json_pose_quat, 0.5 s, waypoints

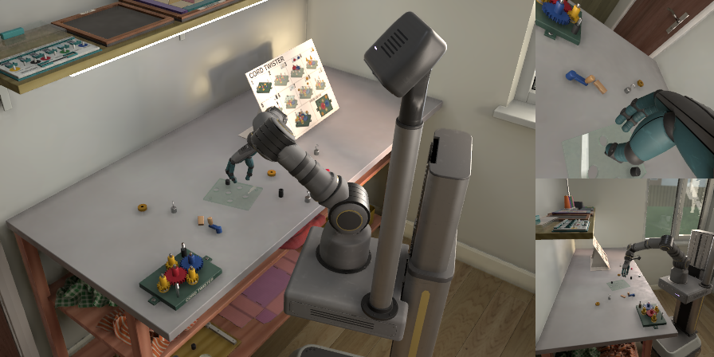R 427 -207 104, 0 0 -100, 87 49 0, 26, tips 12 20 105, 20 59 105, 5 59 106. Base. Camera -91 1171 1110, 25 -79 -57, -95 -30 0
{"arm": {"position": [0.427, -0.207, 0.104], "rotation": [0.000, -0.507, -0.862, -0.001], "gripper": 0.026, "thumb": [0.012, 0.020, 0.105], "index": [0.020, 0.059, 0.105], "middle": [0.005, 0.059, 0.106]}, "base": [0.000, 0.000, 0.000]}

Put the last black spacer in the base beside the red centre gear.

{"arm": {"position": [0.319, -0.287, 0.052], "thumb": [0.013, 0.020, 0.105]}}
